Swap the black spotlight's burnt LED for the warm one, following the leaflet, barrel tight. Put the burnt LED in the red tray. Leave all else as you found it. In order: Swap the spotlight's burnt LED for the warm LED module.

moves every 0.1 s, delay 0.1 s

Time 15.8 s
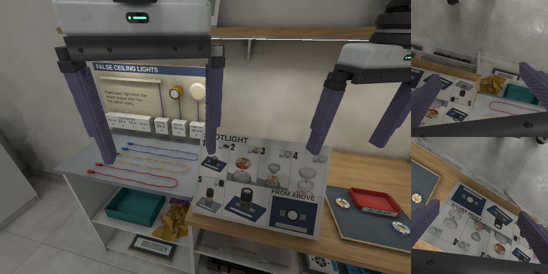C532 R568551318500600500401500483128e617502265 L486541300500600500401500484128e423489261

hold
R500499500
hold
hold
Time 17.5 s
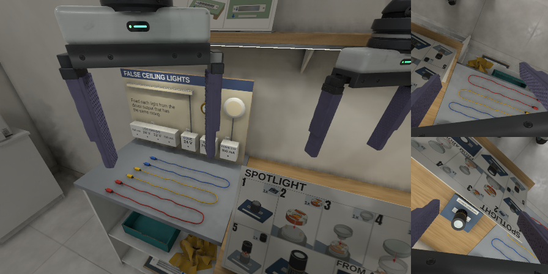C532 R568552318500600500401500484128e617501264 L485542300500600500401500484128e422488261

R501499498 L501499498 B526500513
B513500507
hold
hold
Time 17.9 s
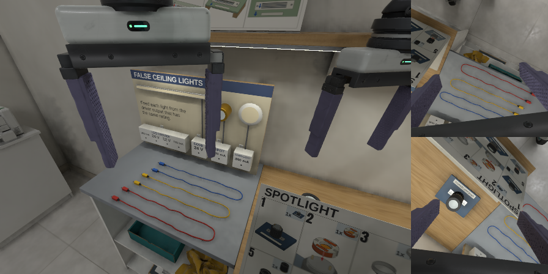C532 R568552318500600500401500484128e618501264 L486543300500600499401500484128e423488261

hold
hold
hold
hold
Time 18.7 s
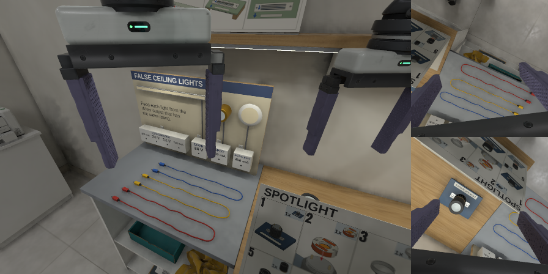C532 R568553318500600500400500504128e618503266 L486542300500600500401500484128e423488261

R500505499500548500500e503507502
R500506498500549500500e502504500
R501507499500550500500e502503499
R501507500500550501500e503504500
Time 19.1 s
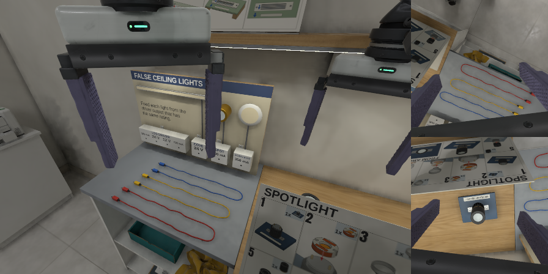C532 R568555318501600500429500570128e619506266 L485542300500600500401500484128e422488261

R501508500500549501500
R501509501500549500500e503506501
R502511501500549500500
R502513502500549500500
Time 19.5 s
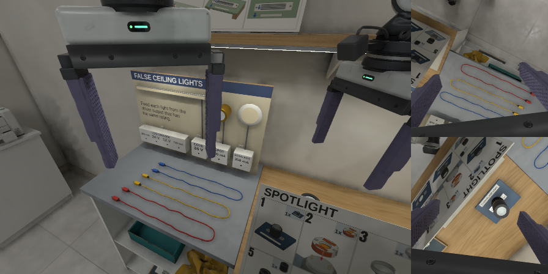C532 R568559318500600500496500600128e620507267 L485542300500600500401500484128e422488262

R503513502500550500500e504508501
R503515503500550500500e504508501
R504517504500549500500e504507500
R504519505500549500500e505510502
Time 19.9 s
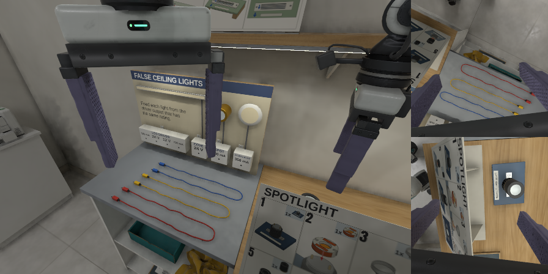C532 R570565319500600500566500575128e622510267 L486542300500600500401500484128e422488261

R505521506500549500500
R506523508500549500500e504512503
R507525510501549500500e504514503
R509528512501549500500e504517505
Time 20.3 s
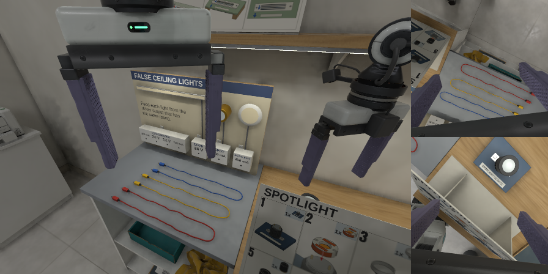C532 R572575322500600500600500510128e623515268 L485542300500600500401500484128e422488262

R509530513500549500500
R511533516500550500500e502515506
R513535519501550500500e501516507
R514537521501549500500e500516508
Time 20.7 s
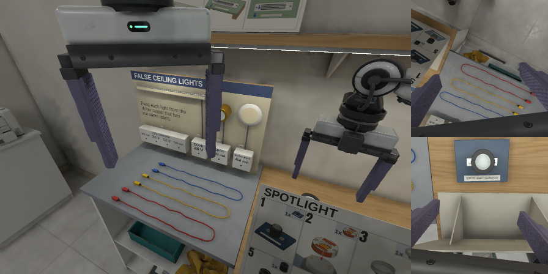C532 R577589329500600500579500439128e624521271 L486542300500600500401500484128e422488261

R514538523501549500500e497515511
R514537524500549500500
R514535523500548500500
R512529520501545499500
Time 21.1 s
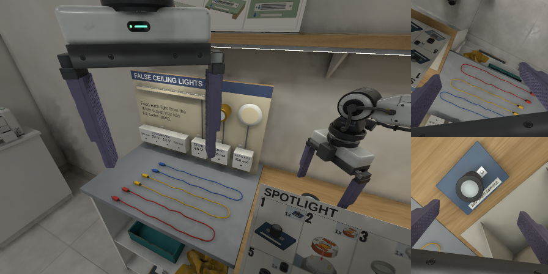C532 R583606339500600499516499401128e623528275 L486542300500600500401500484128e422488261

R509522515501539499500e496510508
R504512508501523500500
R501504503
hold
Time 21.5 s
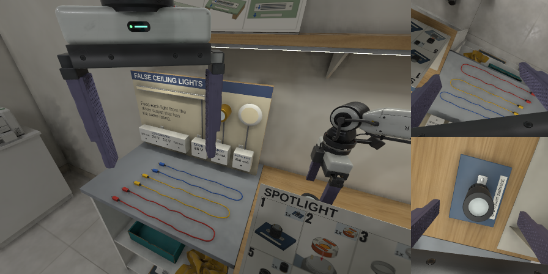C532 R586614344500600500470500405128e621531279 L486542300500600500401500484128e422488261

R500499500
hold
R500500500500500500500
R500506500500500500460
R499517500500499500460
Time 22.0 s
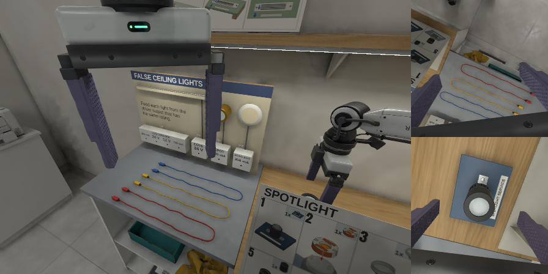C532 R586614344500600500470500405128e621531279 L486542300500600500401500484128e422488261

R499526501500498500460
R500531501
R500530500
R500527500500500500463
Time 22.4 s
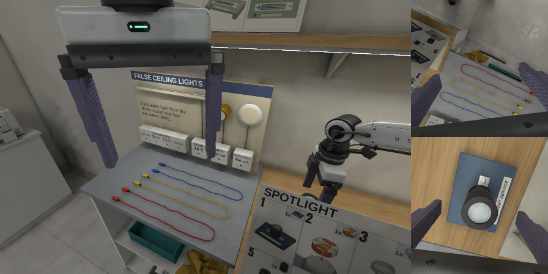C532 R586624344500600500472500404111e620535281 L486542300500600500401500484128e422488261

R500520500
R500511500
hold
hold
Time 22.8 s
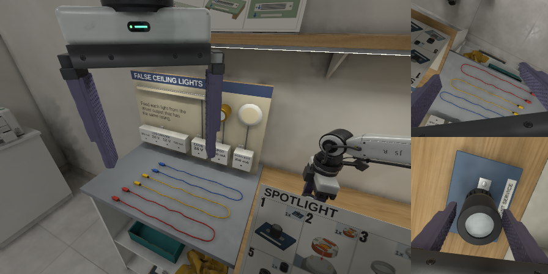C532 R586633344500600499472499404074e619538283 L486542300500600500401500484128e422488261

R500500500501500500474
hold
hold
hold
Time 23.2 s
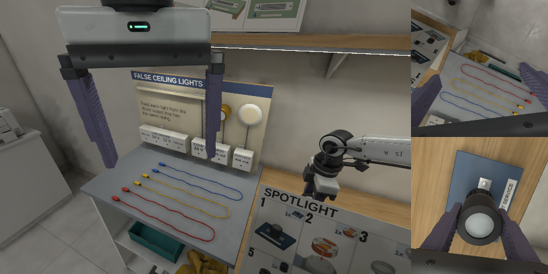C532 R586633345500600500472500404057e619538283 L486542300500600500401500484128e422488261

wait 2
R500500500500479500500
R500500500500458500500
R500500500500449500500e499499501
R500500500500449500500
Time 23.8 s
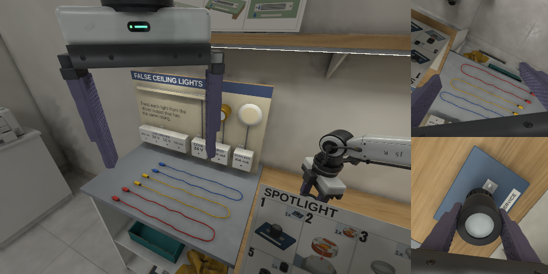C532 R586633345500600500512500401057e619538283 L486542300500600500401500484128e422488261

R500500500500449500500
R500500500500449500500
R500500500500450500500
R500500500500450500500
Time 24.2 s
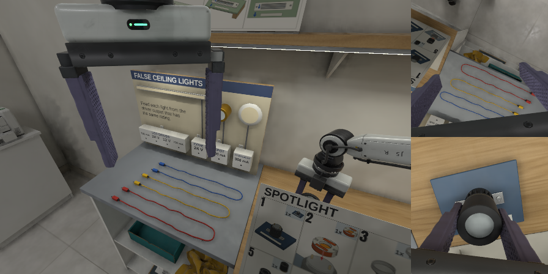C532 R586632344500600500578500437057e619538283 L486542300500600500401500484128e422488261

R500500500500450500500e500500500
R500500500500449500500
R500500500500449500500
R500500500500450500500
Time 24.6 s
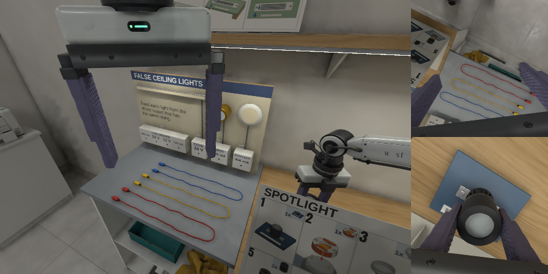C532 R586633344500600500600500509057e619539282 L486542300500600500401500484128e422488261

R500500500500450500500e499498501
R500500500500449500500
R500500500500449500500
R500500500500450500500
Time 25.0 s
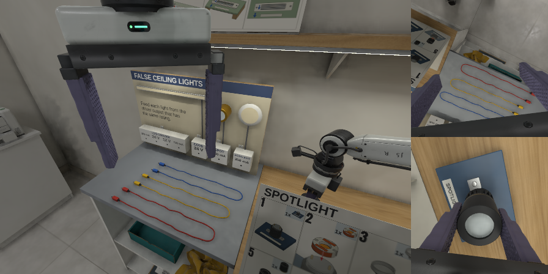C532 R586632344500600500565500576057e620539282 L486542300500600500401500484128e422488261

R500500500500450500500
R500500500500450500500
R500500500500449500500e499498501
R500500500500449500500
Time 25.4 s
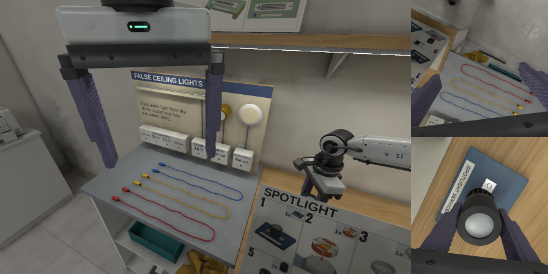C532 R586632344500600500495500600057e620540282 L486542300500600500401500484128e422488261

R500500500500450500500
R500500500500450500500
R500500500500449500500
R500500500500451500500
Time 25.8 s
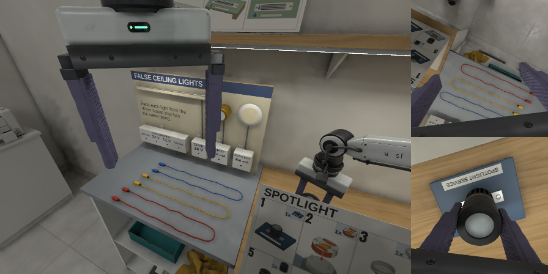C532 R586632345500600500427500568057e620541282 L486543300500600500401500484128e422488261

R500500500500462500500e499498501
R500500500500474500510
R500500500500486500500
hold
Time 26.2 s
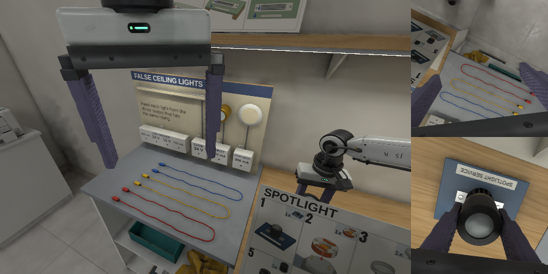C532 R586633345500600500403500523057e620541282 L486543300500600500401500484128e422488262

hold
hold
hold
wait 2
R500500500500521500500
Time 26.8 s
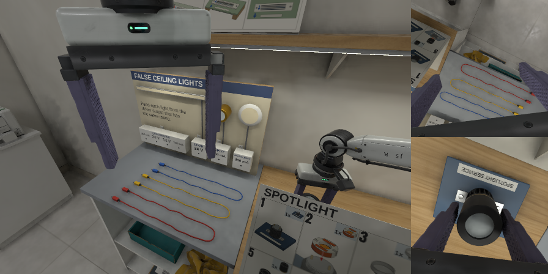C532 R586633345500600500402500522067e620541282 L486543300500600500401500484128e422488262

R500500500500543500500
R500500500500550500500
R500500500500550500500
R500500500500550500500e499498501
